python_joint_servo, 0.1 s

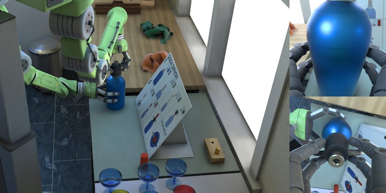R joints -21 17 15 82 117 151 171, 513 -30 958, 0 0 -100, 84 -54 0, 40, tips 19 -29 146, 18 27 146, -18 26 146, -18 -27 146. L joints -9 -2 10 42 -70 57 114, 513 -27 827, 67 -73 -9, -74 -68 0, 84, tips 18 51 147, 18 -49 146, -18 -50 146, -18 51 146. Torso joints 818. Base. Camera -780 -1073 1997, 67 46 -58, 59 -80 5
right.servo_j([-0.372, 0.298, 0.255, 1.436, 2.050, 2.630, 2.990])
right.gripper.move(0.040)
right.move_thumb(0.019, -0.029, 0.146)
right.move_index(0.018, 0.027, 0.146)
right.move_middle(-0.018, 0.026, 0.146)
right.move_ring(-0.018, -0.027, 0.146)
left.servo_j([-0.156, -0.034, 0.181, 0.727, -1.229, 0.995, 1.990])
left.gripper.move(0.084)
left.move_thumb(0.018, 0.051, 0.147)
left.move_index(0.018, -0.049, 0.146)
left.move_middle(-0.018, -0.050, 0.146)
left.move_ring(-0.018, 0.051, 0.146)
torso.move(0.818)
base.move(0.000, 0.000, 0.000)

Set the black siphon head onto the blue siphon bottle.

right.servo_j([-0.373, 0.289, 0.274, 1.438, 2.028, 2.656, 2.967])
right.gripper.move(0.053)
right.move_thumb(0.018, -0.035, 0.146)
right.move_index(0.018, 0.034, 0.147)
right.move_middle(-0.018, 0.034, 0.146)
right.move_ring(-0.018, -0.035, 0.147)
left.servo_j([-0.157, -0.034, 0.181, 0.728, -1.227, 0.996, 1.987])
left.gripper.move(0.069)
left.move_thumb(0.018, 0.030, 0.146)
left.move_index(0.018, -0.012, 0.141)
left.move_middle(-0.018, -0.013, 0.140)
left.move_ring(-0.018, 0.011, 0.140)
